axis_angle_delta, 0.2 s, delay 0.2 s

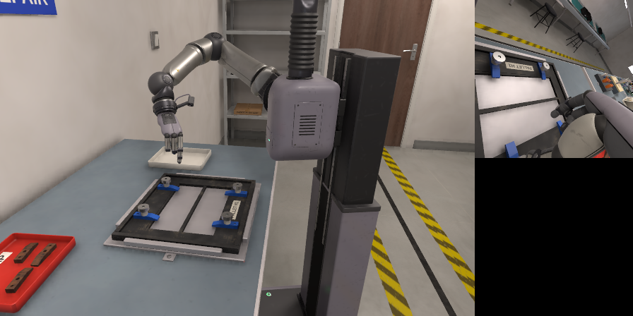R 381 3 118, 0 0 -100, -28 96 0, 35, tips 13 7 105, 13 72 106, 5 36 62, -8 34 55. Base. Camera 289 825 458, -8 -91 -40, -100 9 0

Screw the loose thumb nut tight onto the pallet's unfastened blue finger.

position: -2.2 0.6 3.3; rotation: -0.23 0.81 0.54 0.2; gripper: 3.5; thumb: 0.1 0.0 0.0; index: 0.0 0.0 0.1; middle: 0.0 0.0 0.0; ring: 0.0 0.0 0.0
base: 0.0 0.0 0.0
